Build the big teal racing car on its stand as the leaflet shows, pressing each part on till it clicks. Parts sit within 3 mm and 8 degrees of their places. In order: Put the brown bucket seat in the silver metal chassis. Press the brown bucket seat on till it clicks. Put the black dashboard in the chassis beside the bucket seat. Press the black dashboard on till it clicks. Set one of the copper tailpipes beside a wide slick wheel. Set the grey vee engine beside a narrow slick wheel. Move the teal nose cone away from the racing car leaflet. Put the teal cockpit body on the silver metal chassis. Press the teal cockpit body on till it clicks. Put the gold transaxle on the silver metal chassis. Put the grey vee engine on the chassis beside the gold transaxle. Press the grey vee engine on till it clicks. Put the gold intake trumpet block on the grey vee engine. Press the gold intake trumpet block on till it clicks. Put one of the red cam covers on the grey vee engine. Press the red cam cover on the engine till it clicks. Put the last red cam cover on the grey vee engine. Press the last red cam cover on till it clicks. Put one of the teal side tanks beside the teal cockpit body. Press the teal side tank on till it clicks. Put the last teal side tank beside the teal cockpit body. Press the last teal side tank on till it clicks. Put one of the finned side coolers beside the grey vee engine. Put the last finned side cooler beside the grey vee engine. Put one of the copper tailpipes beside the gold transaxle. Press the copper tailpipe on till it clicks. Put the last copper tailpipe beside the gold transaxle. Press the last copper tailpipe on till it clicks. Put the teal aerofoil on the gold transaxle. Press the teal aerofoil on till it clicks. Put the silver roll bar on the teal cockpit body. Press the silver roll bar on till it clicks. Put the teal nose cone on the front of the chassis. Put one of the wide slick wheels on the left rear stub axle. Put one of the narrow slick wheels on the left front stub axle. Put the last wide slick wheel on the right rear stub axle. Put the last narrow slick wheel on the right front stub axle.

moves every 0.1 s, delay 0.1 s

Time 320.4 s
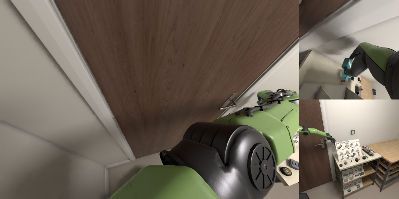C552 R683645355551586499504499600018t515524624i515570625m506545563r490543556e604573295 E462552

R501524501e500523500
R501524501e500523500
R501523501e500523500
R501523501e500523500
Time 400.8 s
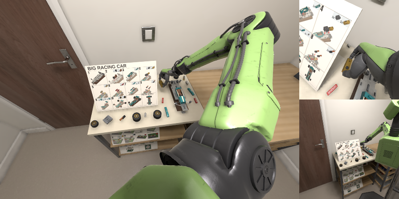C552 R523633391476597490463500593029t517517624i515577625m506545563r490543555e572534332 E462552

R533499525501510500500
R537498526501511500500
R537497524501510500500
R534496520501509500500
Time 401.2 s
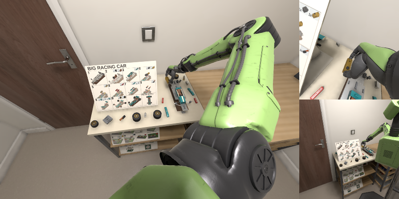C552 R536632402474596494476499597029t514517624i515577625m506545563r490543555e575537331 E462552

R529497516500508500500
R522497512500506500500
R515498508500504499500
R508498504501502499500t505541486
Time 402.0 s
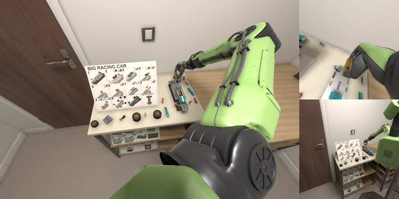C552 R549631409474597498487498599029t514517624i515577625m506545563r490543555e576539331 E462552

R500509500e499509500
R500517500e499517500
R500524500e499522501
R500525501t506542485e499523501
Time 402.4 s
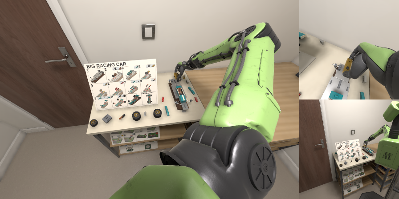C552 R549632409474597498487499599029t514517624i515577625m506545563r490543555e576539331 E462552

R499522501e499523500
R499516500e500518500
Re500509500
hold
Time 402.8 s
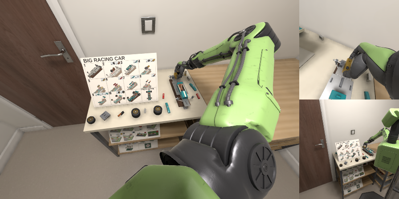C552 R549631409474597498487499599029t515517624i515577625m506545563r490543555e576539331 E462552

hold
hold
R500500500
R500501500
R500503500e500504500
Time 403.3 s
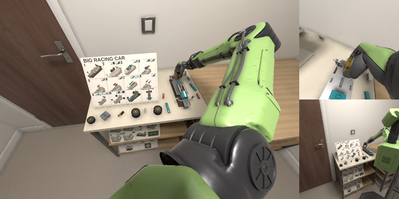C552 R549631409474597498487499599029t515517624i515577625m506545563r490543555e576539331 E462552

R500506500e500507500
R500506500e500507500
hold
hold
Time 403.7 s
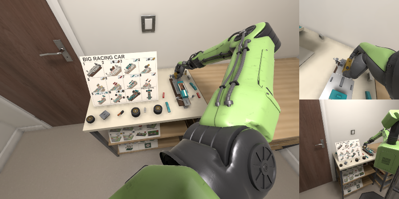C552 R549631409474597498487499599029t516517624i515577625m506545563r490543555e576539331 E462552

hold
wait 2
R500502500
R500503500
R500504500
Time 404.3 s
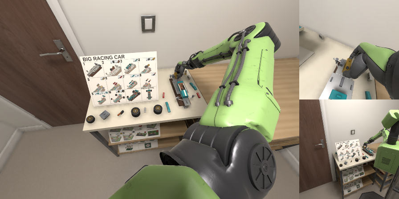C552 R549631409474597498487499599029t516517624i515577625m506545563r490543555e576539331 E462552

R500506500e501505499
R500507500e501506499
R500509499e501506499
R500501501e500498500
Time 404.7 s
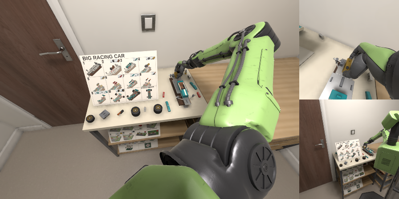C551 R549630410474597498487498599029t516516624i515576625m506545563r490543555e576539332 E462552

hold
hold
hold
hold
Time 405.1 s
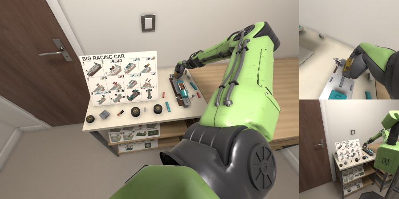C552 R549630409474597498487499599030t516516624i515576625m506545563r490543555e575539331 E462552

Rt501523495i502477495
Rt500501500i500500501
Rt500499500i500502500
Rt500498500i500503500
Rt500498500i500503500
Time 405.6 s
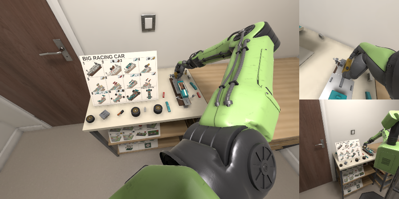C552 R549631409474597498487499599034t516513624i515578625m506545563r490543555e575539331 E462552

Rt500492500i500508500m500499503r500499503
Rt499494500i500505500m500498506r500498506
Rt499497500m500498508r500498508
Rm500499507r500498506
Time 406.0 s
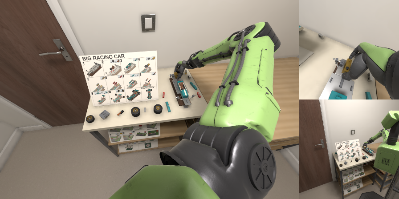C552 R549631409474597498487499599039t516510624i515584625m506543569r490541561e576539331 E462552

Rt499498500m500500505r500499504
Rr500500503
Rr500500502
hold
Rt499498500m500500501
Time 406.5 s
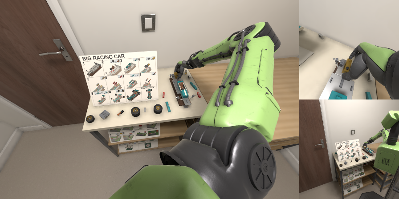C552 R549631409474597498487499599039t515510624i515584625m506543574r490540566e576539331 E462552

hold
R500499500
R500496500e500496500
R500491500e500491500
R500486499t499500500e500486500
R500481499t500501500e500481500
R500477499e500478500
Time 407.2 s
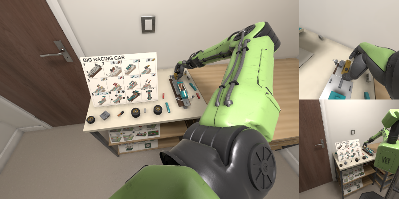C552 R549631409474597498487499599040t514509624i515584625m506543574r490540566e576538331 E462552

R500473500e501476499
R499470499e502476499
R499472499e501477499
R500473499e501477500
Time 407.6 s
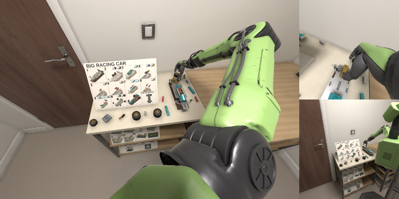C552 R549629410473596498486498599040t515509624i515584625m506543574r490540566e576538331 E462552

R500475498e500477500
R500475498e500477500
R500475498e500477500
R500474498e500477500
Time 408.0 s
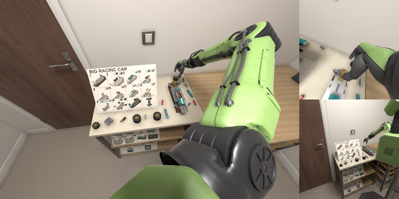C552 R549629410473596498486498599040t515509624i515584625m506543574r490540566e576538331 E462552

R500474498e500477500
R500475498e500477500
R500475498e500477500
R500475498e500477500
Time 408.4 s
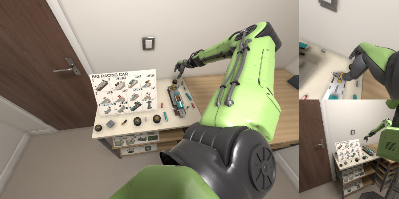C552 R549629410473596498486498599040t515509624i515584625m506543574r490540566e576538331 E462552

R500475498e500477500
R500475498e500477500
R500476498e500477500
R500475498e500477500
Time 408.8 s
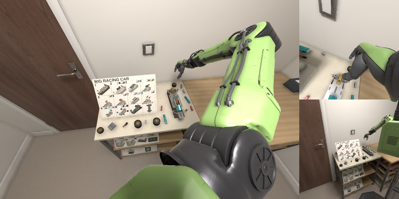C552 R549629410473596498486498599040t515509624i515584625m506543574r490540566e576538331 E462552

R500474498e500477500
R500474499e500477500
R500474499e500477500
R500475498e500477500
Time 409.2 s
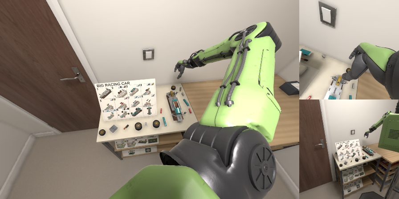C552 R549629410473596498486498599040t515509624i515584625m506543574r490540566e576538331 E462552

R499477498e499477500
R499481498e498477501
R500486499e498483501
R500492500e499491500
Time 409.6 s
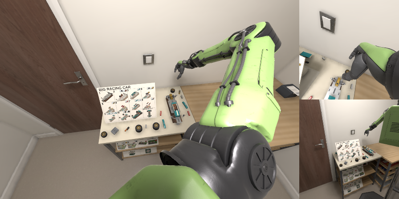C552 R549631409474597498487498599040t515509624i515584625m506543574r490540566e576538331 E462552

R500497500e500497500
hold
hold
hold
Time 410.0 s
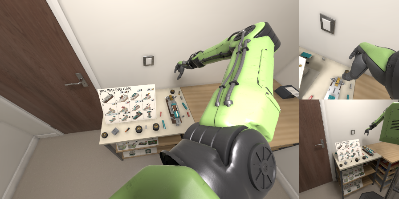C552 R549631409474597498487499599040t515509624i515584625m506543574r490540566e576539331 E462552

B499500503
B496500511
B492500522
R499499500 B488500533
